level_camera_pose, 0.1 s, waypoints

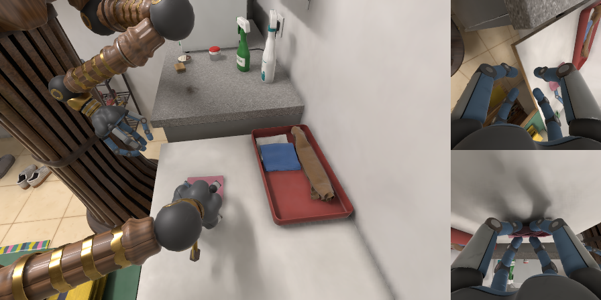R -96 569 323, 1 78 62, -70 -44 56, 29, tips 0 -24 179, 24 1 179, 0 24 179, -24 0 179. L -335 536 535, 64 75 -16, 69 -47 55, 54, tips 0 37 179, 37 0 178, 0 -37 179, -37 0 178. Base. Camera 1419, -4 74 68, 100 5 0
R476642331501578562430456556029t500500500i500500500m500500500r500500500 L416634384564575484569453555054t500500500i500500500m500500500r500500500 B500500500

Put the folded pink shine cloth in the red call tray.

R477642328501583556430461560029r499500500 L416634384565575483569453555054t500500499m500500499
